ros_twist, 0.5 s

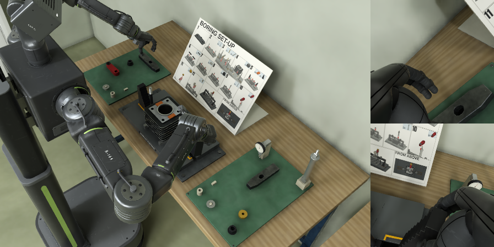R 395 -350 146, -8 40 -91, 95 -25 -20, 24, tips 12 20 104, 19 57 105, 4 57 105, -8 35 47, -18 35 43. L 561 225 76, -1 0 -100, -100 -1 1, 44, tips 13 -11 105, 20 -68 106, 6 -68 105, -8 -34 56, -18 -32 50. Base. Camera -137 -958 1162, 40 51 -76, 79 -61 0

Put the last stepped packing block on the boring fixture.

right_twist: {linear: {x: 0.001, y: 0.045, z: -0.027}, angular: {x: -0.01, y: 0.00, z: 0.28}}
right_gripper: {position: 0.009}
right_thumb: {thumb_x: 0.000, thumb_y: 0.000, thumb_z: 0.000}
right_index: {index_x: 0.000, index_y: 0.000, index_z: 0.000}
right_middle: {middle_x: 0.000, middle_y: 0.002, middle_z: 0.002}
right_ring: {ring_x: 0.000, ring_y: 0.003, ring_z: -0.001}
right_little: {little_x: 0.000, little_y: 0.000, little_z: 0.000}
left_twist: {linear: {x: 0.000, y: 0.001, z: -0.002}, angular: {x: 0.00, y: 0.00, z: 0.00}}
left_gripper: {position: 0.045}
left_thumb: {thumb_x: 0.000, thumb_y: 0.000, thumb_z: 0.000}
left_index: {index_x: 0.000, index_y: 0.000, index_z: 0.000}
left_middle: {middle_x: 0.000, middle_y: 0.000, middle_z: 0.000}
left_ring: {ring_x: 0.000, ring_y: 0.000, ring_z: 0.000}
left_little: {little_x: 0.000, little_y: 0.000, little_z: 0.000}
cmd_vel: {linear: {x: 0.000, y: 0.000}, angular: {z: 0.000}}
